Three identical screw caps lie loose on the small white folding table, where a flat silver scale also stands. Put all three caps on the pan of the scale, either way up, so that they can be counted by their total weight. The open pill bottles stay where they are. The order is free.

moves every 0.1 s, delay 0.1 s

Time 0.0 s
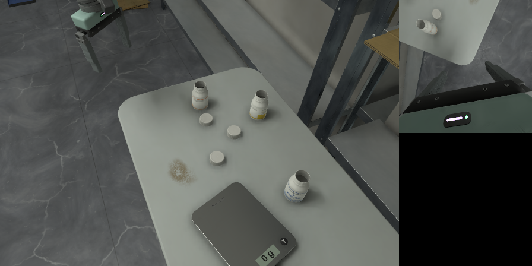C551 R441633424509600502446506416110e387570448

hold
B503498498
B509494493
B518487486
B528480479
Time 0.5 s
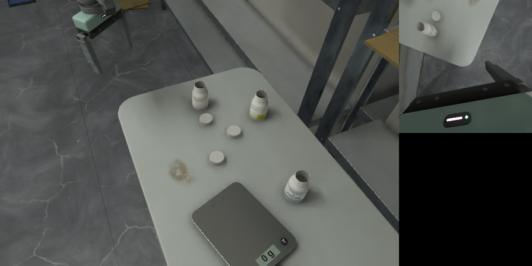C551 R442633422508600502444506417110e389570447

B536474474
B542470469
B546466465
B550463462
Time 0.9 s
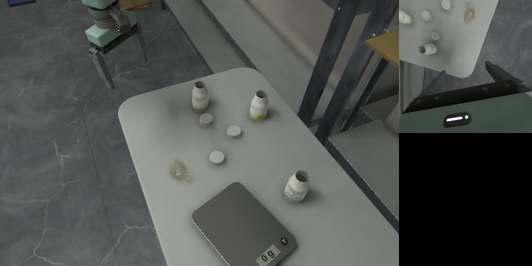C551 R455633405509600501438506422110e402570435

B552461460
B553461460
B551462461
B548465463
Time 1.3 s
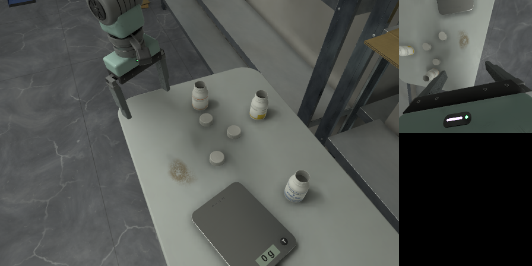C551 R471633378509600500429506430110e421570415

B543468466
B538472471
B531478477
B523484483
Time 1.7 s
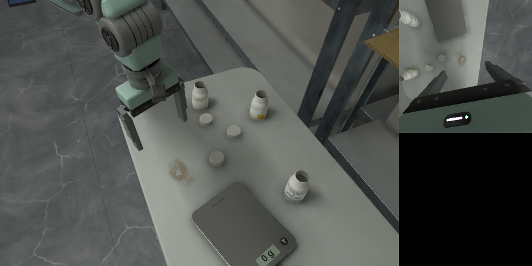C551 R480633356509600499422506438110e436570397

B514490490
hold
hold
hold
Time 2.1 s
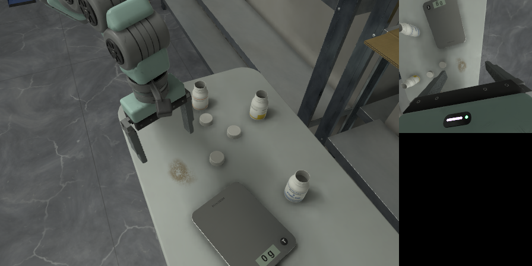C551 R483633350509600499421506439110e440570390

hold
hold
R501500500500500500460
R505501502498498498500
R510502507496496496500e484509501
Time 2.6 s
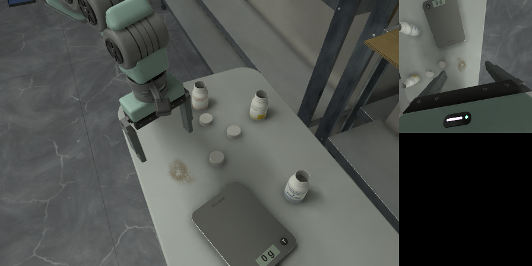C551 R482633350508600499421506439110e440570390

R514505514493494494500e475518499
R521507519492492492500e474524501
R524507522491491490500
R526506523491491489500
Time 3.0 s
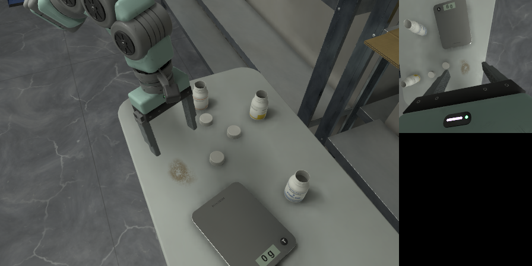C551 R488634355516598490426505433088e433576391

R525507523491490489500
R526507522490490488500
R526506522490490488500e486530516
R525505523490490489500e490530517
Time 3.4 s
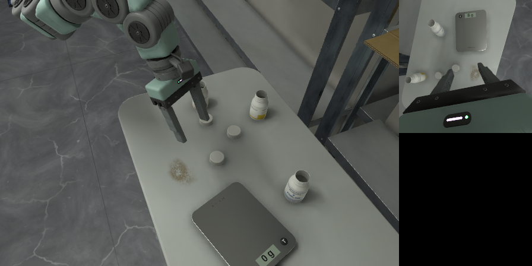C551 R499637364532593480437505423070e425583396

R526503522491491489500
R524505521491491490500
R519504517493492491500e491515513
R514502512495495493500e494514511
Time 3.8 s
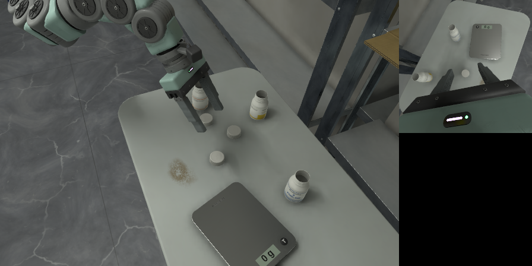C551 R509639373547584473448501415070e422592402

R508501506497497496500e497510507
hold
hold
hold
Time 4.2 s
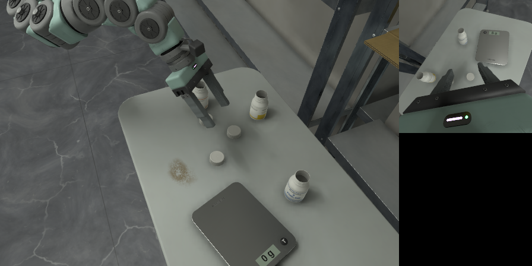C551 R512640377553580471453500412070e420596405

hold
R500501500
R500507500e500507500
R500514500e500515500
R500521500e500521500
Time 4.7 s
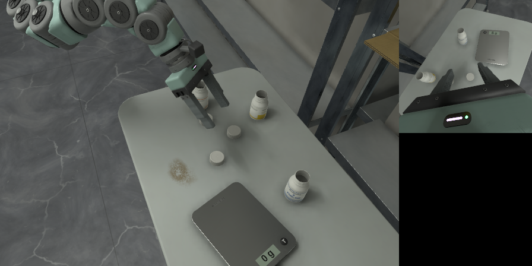C551 R512641377553580471453500412070e420597405

R500526500e499523501
R500526500e499523501
R500522500e499521500
R501519500e500521500
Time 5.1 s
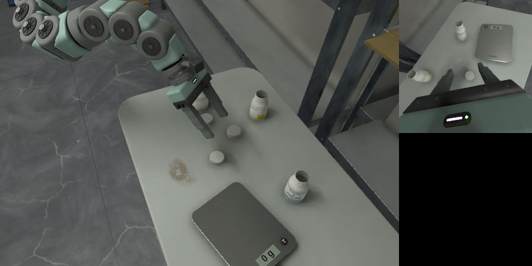C551 R512652377553580471453500412070e420606406

R500521500e500522500
R500521500e500521500
R500521500e500520500
R500519500e500520500
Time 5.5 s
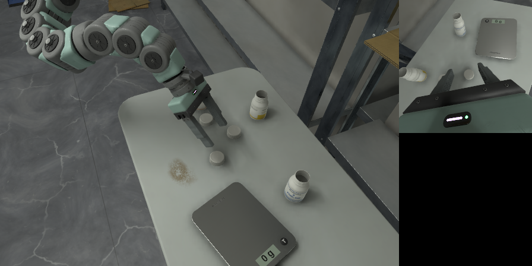C551 R512660377553580471453500412070e420615406

R500520500e500520500
R500518500e500519499
R500513500e501517498
hold
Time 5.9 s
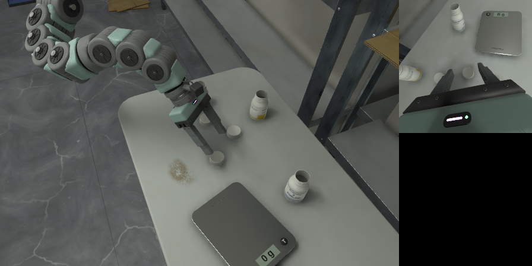C551 R512669377553580471453500412070e420623406

hold
hold
hold
hold
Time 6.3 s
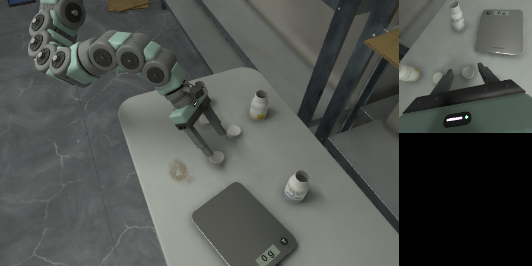C551 R512670377554579471453500412070e420626405

R500501500
R501506499
R503515497
R505522496
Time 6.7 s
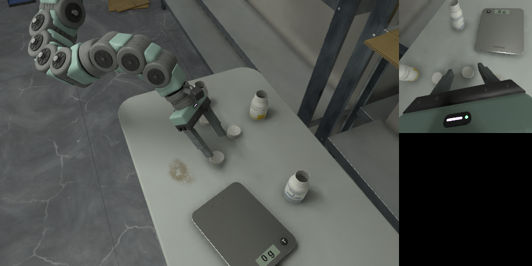C551 R513672376553580471453500412070e420626405

R506524497
R504524497
R503521498499501500500
R502515500
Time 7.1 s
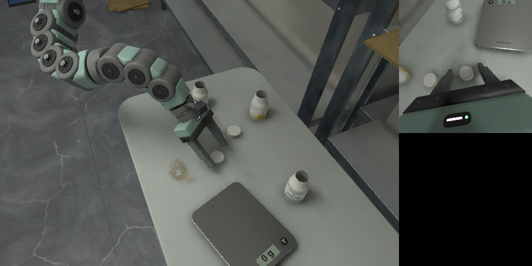C551 R515682375553580472453500412070e422630407

R500508500
hold
hold
R500500500500500500466
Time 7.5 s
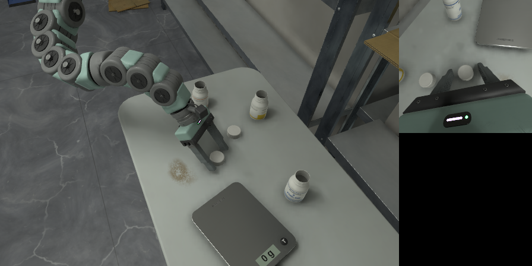C551 R515685375553580471452500412070e422632408

hold
hold
hold
hold
hold
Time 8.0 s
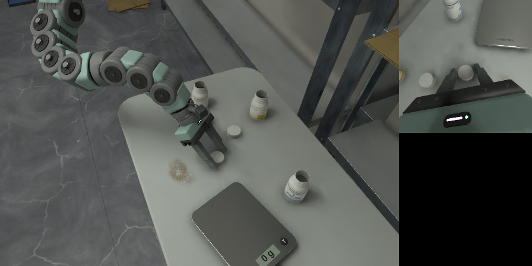C551 R515685375553580471452500412048e422632408

hold
hold
R500496500500500500493
R500490500
R501482498
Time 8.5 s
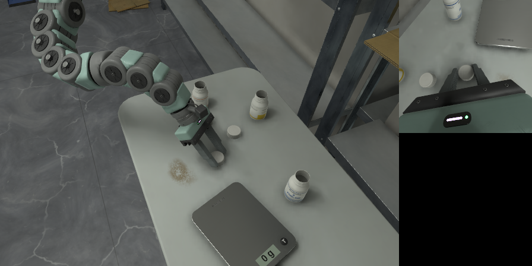C551 R515684375553580471452500412043e422632408

R502476494e503490494
R503475490
R504479489
R503487492
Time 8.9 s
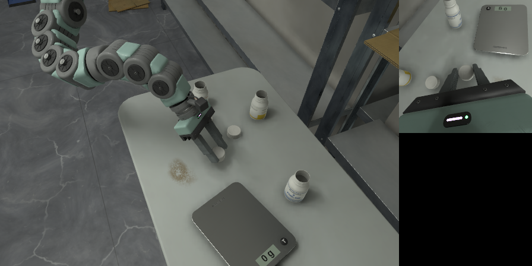C551 R515675373553580471452500412043e423628405

hold
R500500500
hold
hold
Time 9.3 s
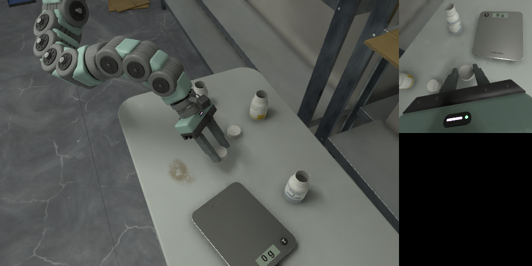C551 R516672371553580471452500412043e424626404

R503499490
R507498479
R511495464500501499500
R514493454499502499500
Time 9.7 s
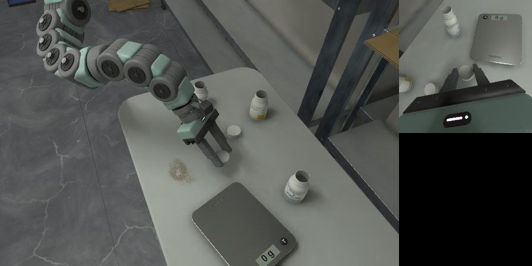C551 R518672365553580472453500412043e426625403

R516493448
R517493447498502499500
R516494446e538490490
R515494447497503499500
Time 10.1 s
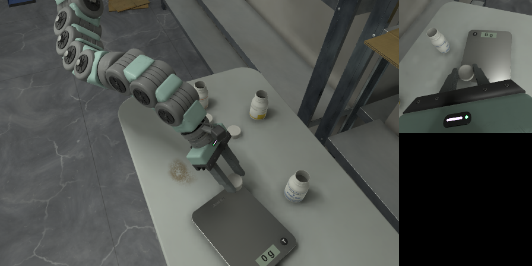C551 R525669344554579472452502412043e439621397

R514497452
R513501456e537479489
R511510465498502500500e531484488
R508521477
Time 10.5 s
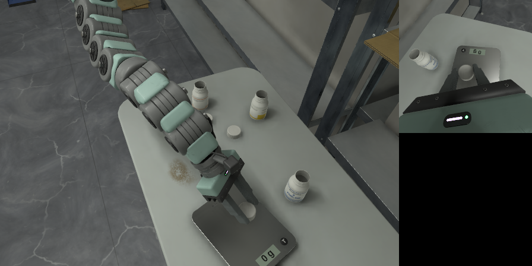C551 R531669325555578470450501413043e456614392

R503528489
R499524496
R499514499
hold
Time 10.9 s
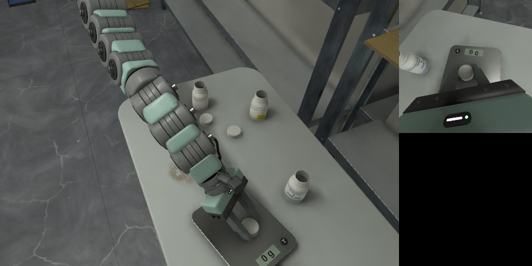C551 R532679320554578468449500414043e462612389

hold
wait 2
R500500499500500500512
hold
hold
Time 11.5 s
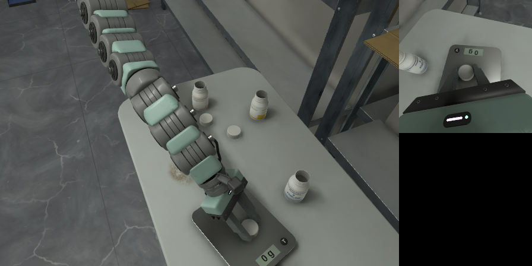C551 R532680320554578468449500414043e462613389

hold
hold
hold
R499494501
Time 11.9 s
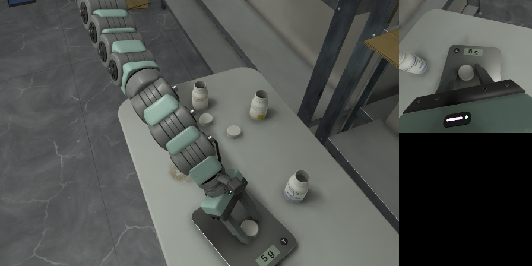C551 R532680320554578468449500414055e462613389

R497483502
R496475505501501499515
R495475510504504498500
R495481512507508497500
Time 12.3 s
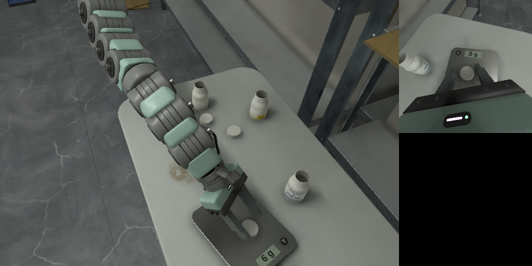C551 R532673321554578468449500414055e460612390

R497489510510511496500
R499495507511514495500
R500498506511515494500e500498504
R499499508512515494500e499497505
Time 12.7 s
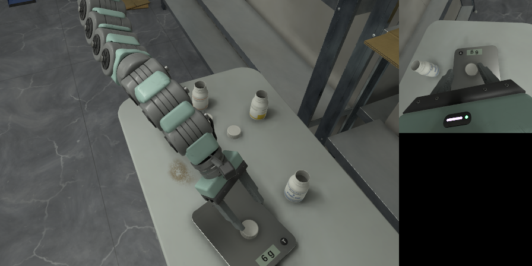C551 R530667325554578469437513424070e458610393

R499500508512514494500
R500500508511514494500
R499500508511514494500e497500505
R499500508511515495500e493505503
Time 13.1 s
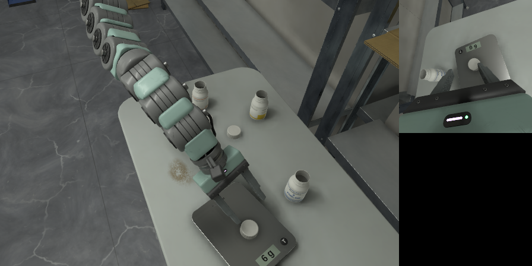C551 R530667328555578471425531442070e458609395

R499501509511515495500e492508501
R500502510511514495500e492508500
R500501510512514494500e491507499
R501500509512514494500e492506499
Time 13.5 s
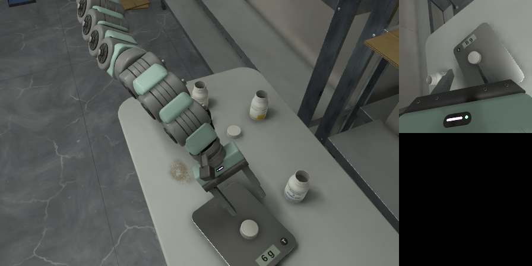C551 R530667332554579472417544466070e455611396

R499502509512514495500e492506499
R499502509511514495500e494505500
R500500509511515494500e492506500
R501499509512515494500e493505499
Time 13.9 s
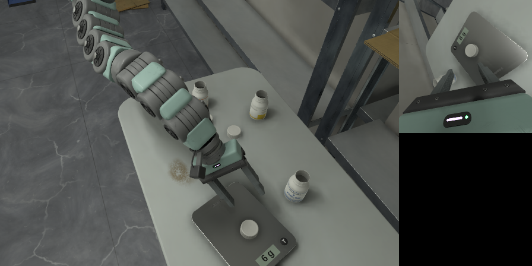C551 R529668336555579473417554491070e452614396

R499501508512514495500e494504499
R499501508511514495500e492506499
R500501509511514495500e494505500
R499501509512515495500e494503501
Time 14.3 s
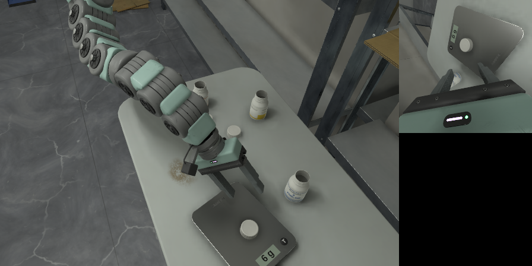C551 R530668339555579474422560518070e449616396

R500501509512515495500e496501502
R500500509512514495500e494502501
R500500510512514495500e493504500
R500500509511514495500e494503501
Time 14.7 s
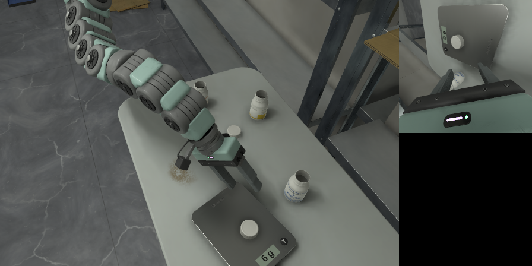C551 R529668343555580476433560545070e446617396

R500502509512515495500e495502502
R499502509512515495500e495502501
R499501508512514496500
R499501509512514496500
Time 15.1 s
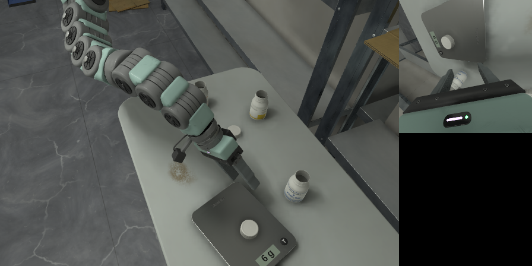C551 R529668347556579477450555567070e444618397

R501500510512514495500
R500500509511515496500e495507499
R500500509511515496500
R501499508512514495500
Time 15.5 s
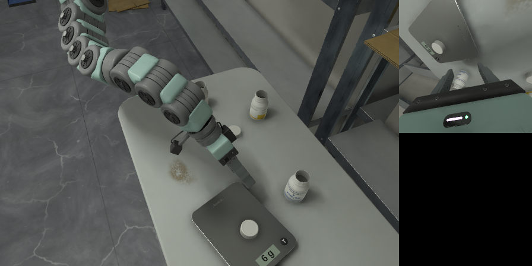C551 R529669351556580479469544584070e442619397

R500502509512514495500
R500500509512514496500
R500500510512514496500
R501500510512515496500
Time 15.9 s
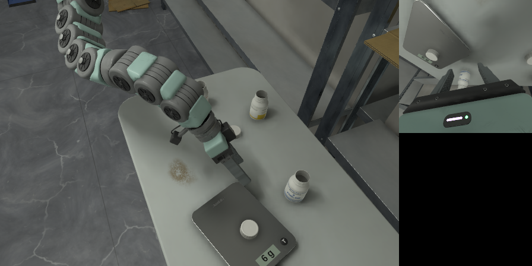C551 R529669354557580480491530595070e441620398

R499501509511515496500
R500501509511515496500
R499501508512514496500
R500500509513514496500
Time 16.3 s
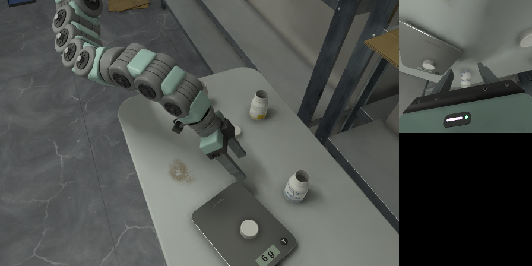C551 R529669358557580481513514598070e439620399

R499501509512515497500
R500501507509511498500
R501500504505505498500
hold
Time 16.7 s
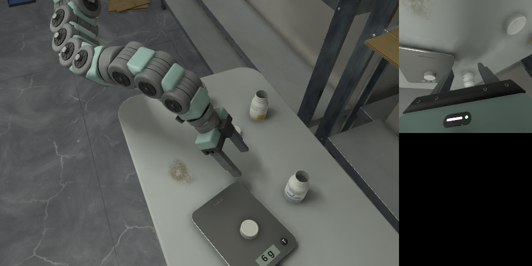C551 R528669362557580483533497594070e438620399

R499500500500500500500
hold
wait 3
R500501500
Re500487504
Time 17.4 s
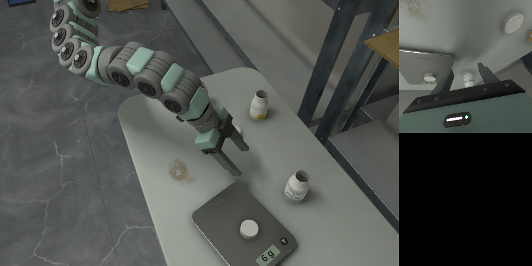C551 R528669362558580483534496594070e437620399

hold
Re500488503
Re501493503
Re501491504
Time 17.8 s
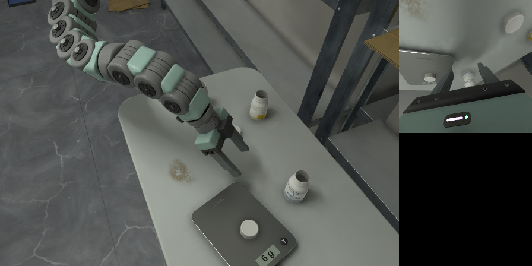C551 R528670362557580483534495594070e437616400

hold
Re501493503
Re502490504
Re503487505
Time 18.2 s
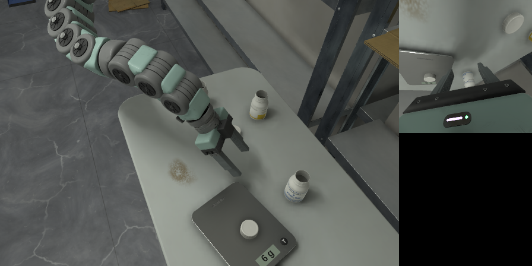C551 R528670362557580483533495594070e438613402

Re503489505
R500500500e503490505
Re503489505
Re504488505
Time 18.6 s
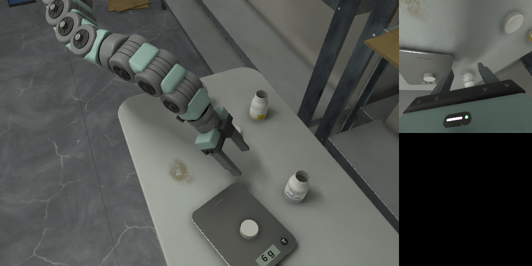C551 R529669362558580484533495594070e439608404

Re504488506
Re504489505
Re505490505
Re503491503
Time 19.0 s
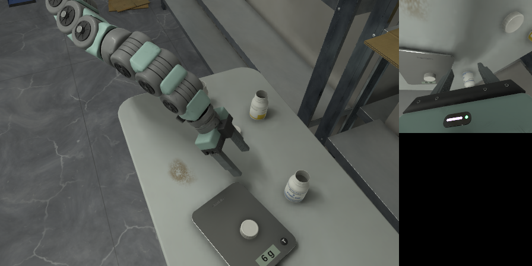C551 R529669362558580484533495594070e441604406

Re503493504
R501497499e503492503
R500500501e502494502
Re501495501
